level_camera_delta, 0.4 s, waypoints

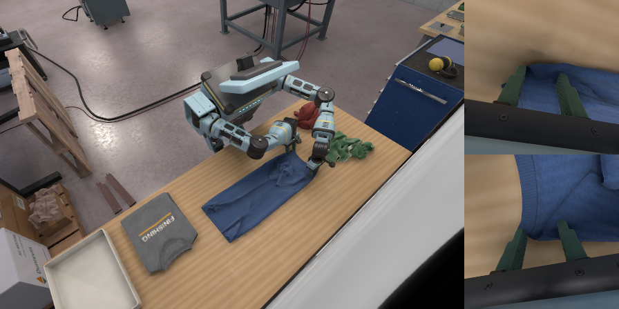R 337 1188 918, 16 97 -20, -78 0 -63, 44. L 444 1188 753, 6 100 -7, -77 0 -63, 44. Base. Camera 1207, -2 80 60, 100 3 0

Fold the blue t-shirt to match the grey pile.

R501503500500500500500 L500504500501500500501
